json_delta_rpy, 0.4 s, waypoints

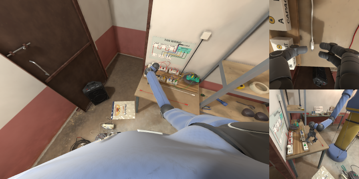R 805 -264 818, 2 6 -100, -91 41 1, 33, tips 0 -30 158, 15 25 160, -15 25 160. Base. Camera 127 -10 1734, 53 -4 -85, -8 -100 0

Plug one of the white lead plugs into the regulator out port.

{"arm": {"position": {"x": -0.2, "y": 0.0, "z": -0.1}, "rotation": {"roll": -0.2, "pitch": -0.1, "yaw": 0.0}, "grip": 0.14, "thumb": {"thumb_x": 0.0, "thumb_y": 6.4, "thumb_z": 0.0}, "index": {"index_x": 0.0, "index_y": -3.6, "index_z": 0.1}, "middle": {"middle_x": 0.0, "middle_y": -3.9, "middle_z": 0.0}}, "base": {"forward": 0.0, "left": 0.1, "turn_left": 0.0}}
